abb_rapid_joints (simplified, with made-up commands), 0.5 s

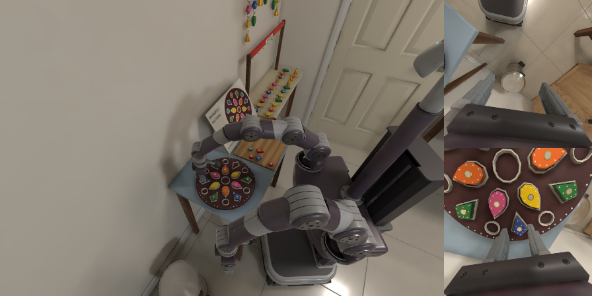R joints 4 53 20 55 0 51 -2, 587 -225 62, 1 0 -100, 3 100 0, 40. L joints 1 32 8 103 0 38 -1, 467 195 134, 0 0 -100, 0 100 0, 94. Torso joints 653. Base. Camera 455 405 1030, 2 -65 -76, -100 2 -5
T_ROB_R: MoveAbsJ [4.0,52.9,19.6,55.4,0.2,51.4,-2.2], v10, fine, tool0;
T_ROB_R: g_MoveTo 39.7;
T_ROB_L: MoveAbsJ [0.9,31.7,7.9,102.7,-0.1,37.7,-0.8], v10, fine, tool0;
T_ROB_L: g_MoveTo 94.0;
Set_torso [652.7];
Set_base [0.0,0.0,0.0];

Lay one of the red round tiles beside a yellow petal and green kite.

T_ROB_R: MoveAbsJ [12.5,30.9,32.2,79.4,0.2,36.8,-9.7], v300, fine, tool0;
Set_base [0.1,0.0,0.0];
